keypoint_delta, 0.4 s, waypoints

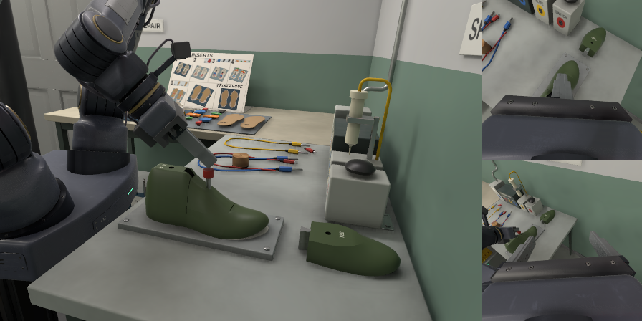R -146 -25 162, 79 54 29, 33 3 -94, 110. L -48 171 472, 67 73 16, 24 0 -97, 0. Camera 301, 1 34 94, 100 -3 0

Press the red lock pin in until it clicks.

R500500500 L500504500500500500500500500
